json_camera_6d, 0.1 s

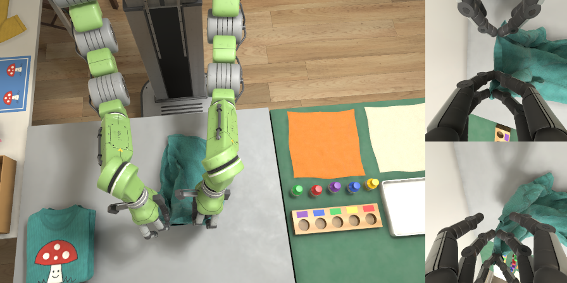R -145 224 935, 25 58 78, -12 -78 62, 44, tips 18 -29 147, 18 31 147, -18 7 148, -18 -8 148. L -31 208 935, -21 63 75, -12 -78 62, 0, tips 19 3 146, 18 -6 148, -18 -16 145, -18 0 144. Base. Camera 1179, 0 -32 -95
{"right": {"position": [-0.145, 0.224, 0.935], "rotation": [-0.961, 0.246, 0.122, -0.121, -0.777, 0.617], "gripper": 0.044, "thumb": [0.018, -0.029, 0.147], "index": [0.018, 0.031, 0.147], "middle": [-0.018, 0.007, 0.148], "ring": [-0.018, -0.008, 0.148]}, "left": {"position": [-0.031, 0.208, 0.935], "rotation": [-0.970, -0.045, -0.241, -0.118, -0.776, 0.619], "gripper": 0.000, "thumb": [0.019, 0.003, 0.146], "index": [0.018, -0.006, 0.148], "middle": [-0.018, -0.016, 0.145], "ring": [-0.018, 0.000, 0.144]}, "base": [0.000, 0.000, 0.000]}

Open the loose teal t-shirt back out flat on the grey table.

{"right": {"position": [-0.146, 0.224, 0.934], "rotation": [-0.961, 0.247, 0.122, -0.121, -0.777, 0.618], "gripper": 0.044, "thumb": [0.018, -0.029, 0.147], "index": [0.018, 0.031, 0.147], "middle": [-0.018, -0.038, 0.112], "ring": [-0.018, 0.039, 0.111]}, "left": {"position": [-0.032, 0.208, 0.935], "rotation": [-0.970, -0.045, -0.240, -0.118, -0.776, 0.619], "gripper": 0.000, "thumb": [0.019, -0.028, 0.124], "index": [0.018, 0.040, 0.111], "middle": [-0.018, 0.025, 0.119], "ring": [-0.018, -0.037, 0.114]}, "base": [0.023, 0.000, 0.001]}
